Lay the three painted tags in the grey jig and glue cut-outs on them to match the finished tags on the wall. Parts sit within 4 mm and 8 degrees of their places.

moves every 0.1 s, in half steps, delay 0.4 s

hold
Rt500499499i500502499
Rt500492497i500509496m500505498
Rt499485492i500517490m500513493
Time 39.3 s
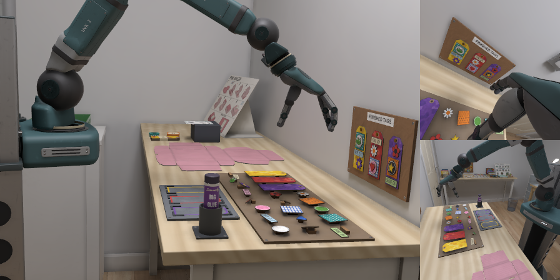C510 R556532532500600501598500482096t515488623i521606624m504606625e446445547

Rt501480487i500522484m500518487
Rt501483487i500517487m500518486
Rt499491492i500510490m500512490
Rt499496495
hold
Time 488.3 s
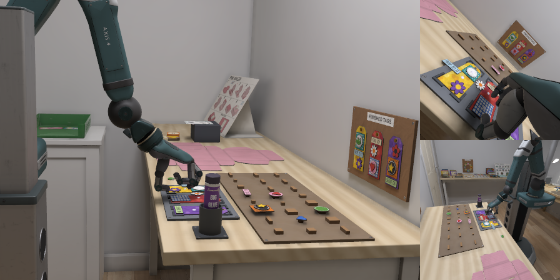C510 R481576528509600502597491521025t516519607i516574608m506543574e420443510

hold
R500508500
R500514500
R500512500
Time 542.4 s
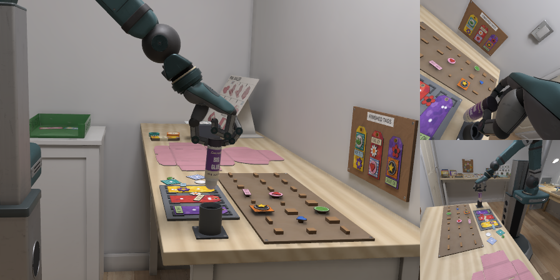C510 R501540488500600501600500498013t516527606i518566608m506545563e402435485

R500552496
R499544497
R499534497
R500520500
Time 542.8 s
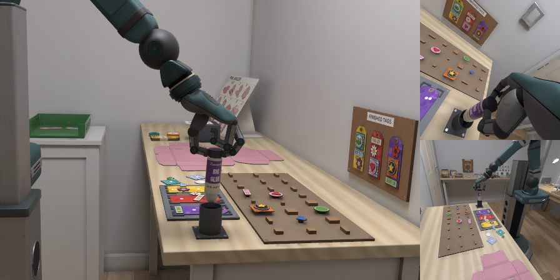C510 R501545477499600500599501489013t517527607i518566608m506545563e405436483

R500508500t500505498i500494497
R500502500t500502499i500498499
Rt500499500i500501500
Rt499496500i500503500
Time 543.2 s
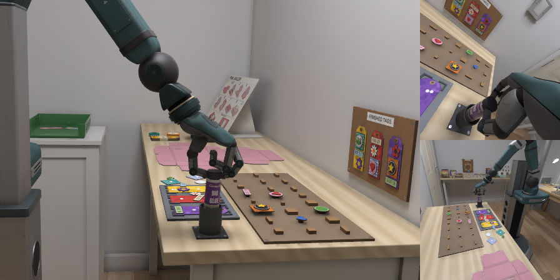C510 R501555476499600500599501489014t517527607i518566608m506545563e412438482

Rt499494501i500505500
Rt498491501i499509499m500499505
Rt500494500i499507500m500498507
Rt500498499i499504500m500498507
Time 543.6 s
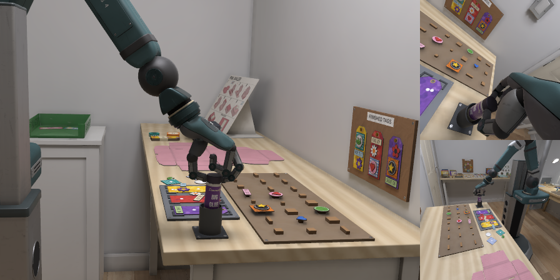C510 R501556476500600500599500489014t517527607i517567608m506545563e413438482

Rm500500506
Rm500501504
Rm500501503
hold
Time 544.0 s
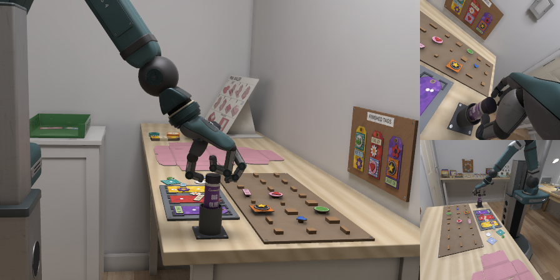C510 R501556476500600500599500489026t515518608i517575607m506543567e413438482

hold
hold
hold
R501500498
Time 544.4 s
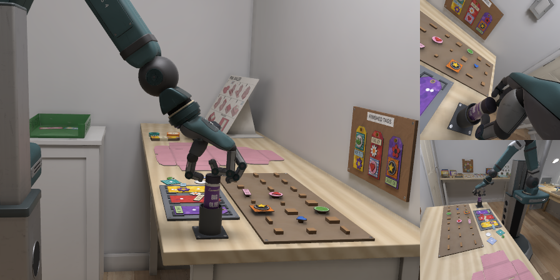C510 R501556476500600500599500489026t516518607i516576608m506544574e413438482

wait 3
R500492500
R499480502t501502500i500499500
R500466506i500497499
R498460516500496500500i500497500
R498474544500488500500t500502499i500497499m500500499
R498496574500482500500t500501500i500499501m500500501
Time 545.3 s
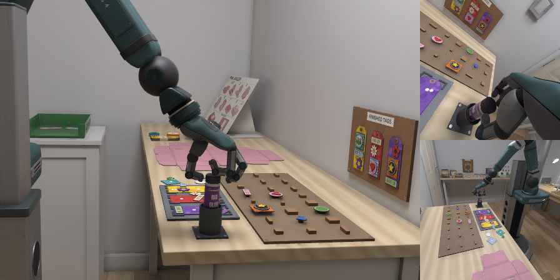C510 R502556476500600500599500489026t516518607i516576608m506544574e413438482

R499518594500478500500t500502500i500497500m500500499
R499536600500476500500t500499500i500500501m500500501
R497556597500478500500t500499500i500501500
R498570591500480500500t500499500
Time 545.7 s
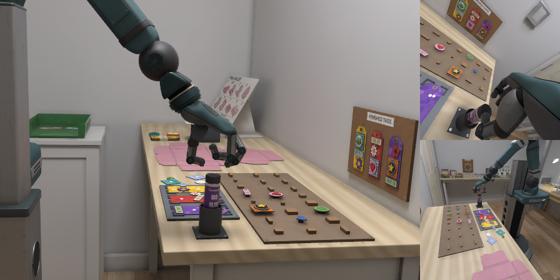C510 R501549480500600500600500493023t517520606i517573607m506544574e408436483

R498574585500482500500
R499568577501484498500
R498554561501486498500
R496538544500490500500
